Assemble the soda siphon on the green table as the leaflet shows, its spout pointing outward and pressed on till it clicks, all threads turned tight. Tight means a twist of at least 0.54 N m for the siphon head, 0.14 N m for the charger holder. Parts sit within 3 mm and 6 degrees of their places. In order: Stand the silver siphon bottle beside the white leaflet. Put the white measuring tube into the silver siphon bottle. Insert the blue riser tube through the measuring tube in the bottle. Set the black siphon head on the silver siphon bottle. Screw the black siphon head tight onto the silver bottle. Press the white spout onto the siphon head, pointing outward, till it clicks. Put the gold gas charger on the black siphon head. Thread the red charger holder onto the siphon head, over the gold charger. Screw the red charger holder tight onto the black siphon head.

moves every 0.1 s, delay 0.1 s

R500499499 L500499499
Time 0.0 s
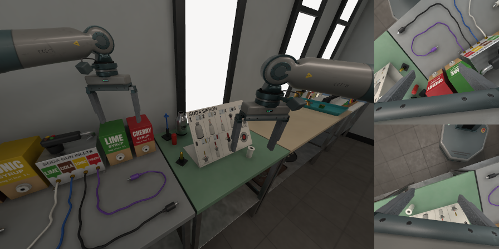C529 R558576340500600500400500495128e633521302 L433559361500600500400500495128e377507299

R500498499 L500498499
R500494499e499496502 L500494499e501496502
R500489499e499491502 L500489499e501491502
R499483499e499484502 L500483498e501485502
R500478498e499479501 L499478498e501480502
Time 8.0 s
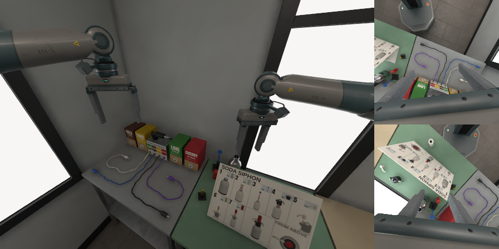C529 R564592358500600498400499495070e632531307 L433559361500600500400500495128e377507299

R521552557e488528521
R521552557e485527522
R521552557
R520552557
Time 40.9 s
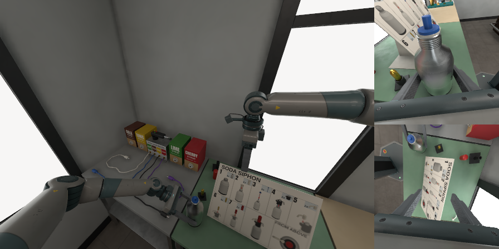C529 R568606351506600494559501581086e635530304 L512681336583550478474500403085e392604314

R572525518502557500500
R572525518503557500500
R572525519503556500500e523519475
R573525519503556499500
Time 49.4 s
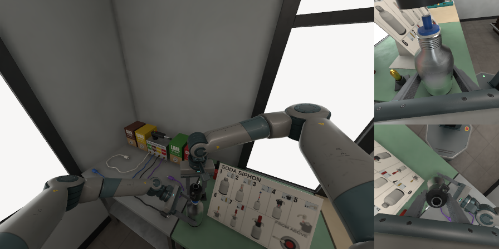C529 R508636337500600500400500493055e590546336 L512681336584550478474500403085e392604314

R501499499
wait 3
R500504498
R500510498
R500515498
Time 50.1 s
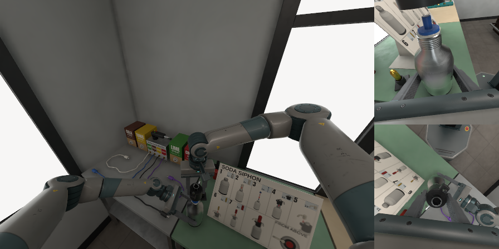C529 R509636337500600500400500493055e590547336 L512681336584550478474500403085e392604314

R500517498
R500520499
R500522499
R500520499
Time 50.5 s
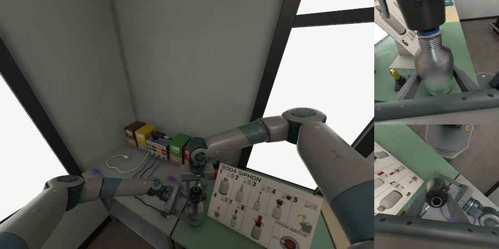C529 R509643336500600500400500493055e590551337 L512681336584550478474500403085e392604314

R500516499
hold
hold
R500501498
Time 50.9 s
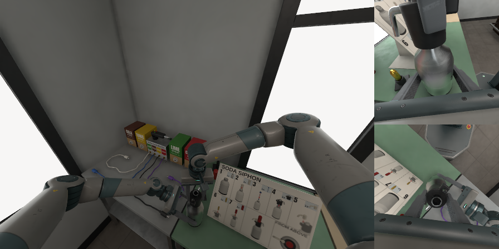C529 R509648336500600500400500493055e589554337 L512681336584550478474500403085e392603314

hold
hold
R500501499500523500500
R500501499500545500500e501505500
R500501499500562500500
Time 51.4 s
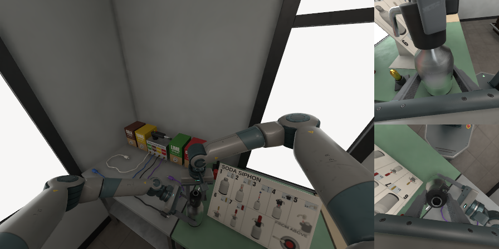C529 R509648336500600500400500504055e589555337 L512681336584550478474500403085e392604314

R500501499500568500500
R500501498500570500500e502507500
R501501498500571500500
R501501498500571500500
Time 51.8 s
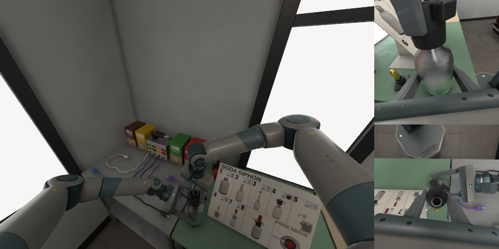C529 R508648336500600500431500572055e590556337 L512680336583550478474500403085e392603314

R501501498500571500500e502508500
R501501498500570500500
R501501498500570500500
R501501498500571500500e502507500
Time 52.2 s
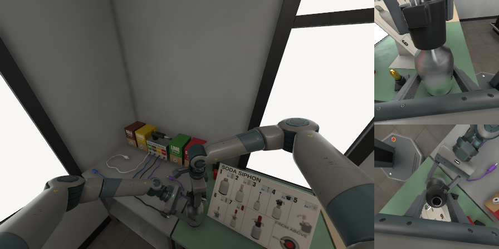C529 R508649336500600500504500600055e591559337 L512681336583550478474500403085e393604314

R501501498500571500500
R501500498500571500500
R501500498500571500500
R501500498500571501500e501508499
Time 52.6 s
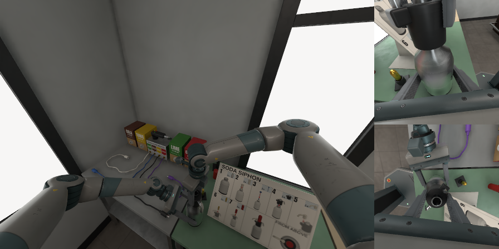C529 R509647336500600501575500566055e591560337 L512680336583550478474500403085e392603314

R501500498500571501500
R500500498500570500500
R500500498499570500500
R500500498499570500500e502511499
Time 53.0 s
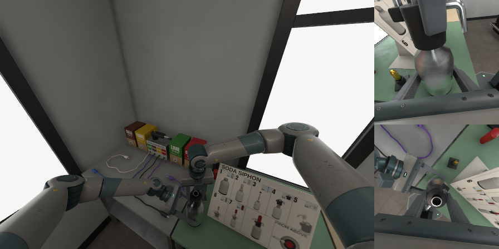C529 R509648336500600501600500491055e592564337 L512681336583550478474500403085e392604314

R500500498500570501500 L500499499
R500500498500570501500e501507499
R500500498500566500500
R500500499500548500500
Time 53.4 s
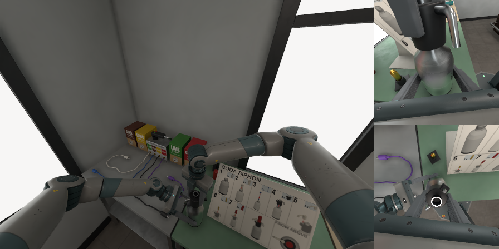C529 R509649336500600501563500422055e592567336 L512681336583550478474500403085e392604314

hold
hold
R500500498
hold
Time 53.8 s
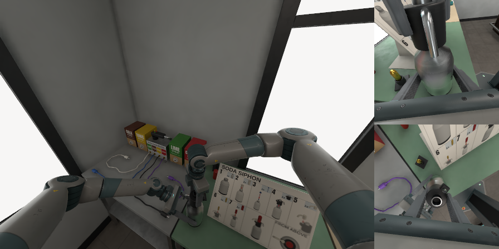C529 R509649336500600500535500406055e592567336 L512681336583550478474500403085e392604314

hold
R500500498500500500540
R500500499500500500540
R500500499500500500540
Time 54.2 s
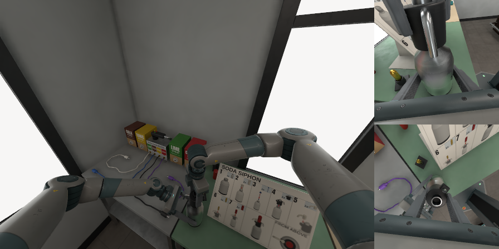C529 R509649336500600500535500406079e592568336 L512681336583550478474500403085e393604314

R500499499500500500534
hold
hold
R500499499500488500500
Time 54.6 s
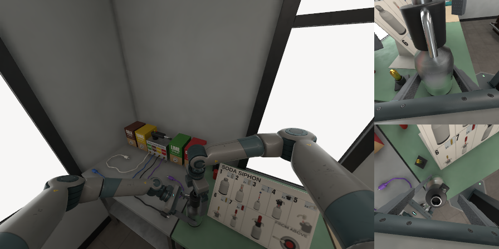C529 R509649336500600500535500406128e592568336 L512681336583550478474500403085e393604314

R500499499500466500500
R500499499500446500500
R500499499500434500500e499492501
R500499499500430500500
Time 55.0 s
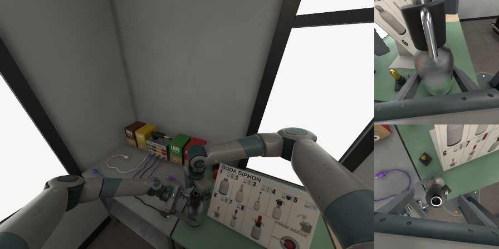C529 R509649336500600500568500427128e592566336 L512681336583550478474500403085e393604314

R500499499500429500500
R500499499500429500500e499491501
R500499499500429500500
R500499499500429500500
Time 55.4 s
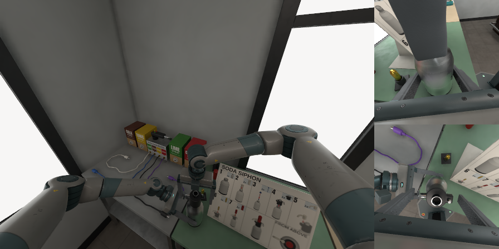C529 R509649336500600500600500500128e591563337 L512681336583550478474500403085e393604314

R501499498500428500500e498491501
R501499499500428500500 Le502501501
R500498499500429500500
R500498499500429500500
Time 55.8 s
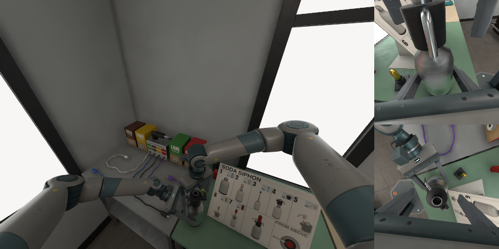C529 R509648336500600500568500574128e591559337 L512680336583550478474500403085e392603314

R500499499500429500500
R500499499500429500500
R500499499500429500500e498495501
R500499499500429500500
